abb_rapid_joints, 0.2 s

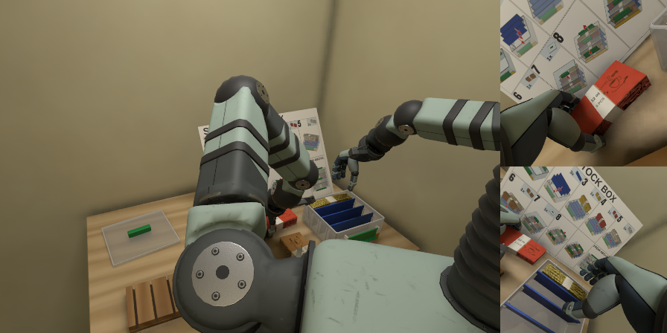R joints 115 1 58 66 38 -17 -40, 605 57 155, -11 6 -99, 85 52 -6, 53, tips 12 6 104, 18 72 105, 3 72 105, -11 72 102. L joints 118 15 29 104 57 14 39, 523 255 18, 0 0 -100, -68 -73 0, 56, tips 13 -6 105, 17 -75 106, 3 -74 105, -10 -73 102. Torso joints 643. Base. Camera -138 148 584, 85 19 -49, 24 -97 3
T_ROB_R: MoveAbsJ [115.3,1.3,57.7,66.5,38.2,-17.3,-40.3], vmax, fine, tool0;
T_ROB_R: g_MoveTo 53.0;
T_ROB_R: Set_thumb [12.1,6.4,104.3];
T_ROB_R: Set_index [17.8,71.8,105.2];
T_ROB_R: Set_middle [3.1,72.2,105.4];
T_ROB_R: Set_ring [-10.7,72.4,102.2];
T_ROB_L: MoveAbsJ [118.2,14.7,29.3,104.4,56.8,14.1,39.2], vmax, fine, tool0;
T_ROB_L: g_MoveTo 56.3;
T_ROB_L: Set_thumb [13.4,-5.9,104.6];
T_ROB_L: Set_index [17.3,-75.4,105.5];
T_ROB_L: Set_middle [3.0,-74.3,104.9];
T_ROB_L: Set_ring [-10.2,-72.7,102.2];
Set_torso [643.2];
Set_base [0.0,0.0,0.0];

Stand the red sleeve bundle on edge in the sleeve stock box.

T_ROB_R: MoveAbsJ [115.7,0.2,61.3,63.0,46.5,-21.8,-26.9], vmax, fine, tool0;
T_ROB_R: g_MoveTo 53.2;
T_ROB_R: Set_thumb [12.1,6.0,104.0];
T_ROB_R: Set_index [18.2,72.7,105.1];
T_ROB_R: Set_middle [3.1,72.3,105.4];
T_ROB_R: Set_ring [-10.5,72.5,102.9];
T_ROB_L: MoveAbsJ [122.7,16.2,29.1,108.2,56.1,15.2,35.8], vmax, fine, tool0;
T_ROB_L: g_MoveTo 41.7;
T_ROB_L: Set_thumb [13.9,-24.9,102.5];
T_ROB_L: Set_index [17.3,-64.0,105.5];
T_ROB_L: Set_middle [3.2,-67.1,104.0];
T_ROB_L: Set_ring [-10.0,-69.6,102.1];
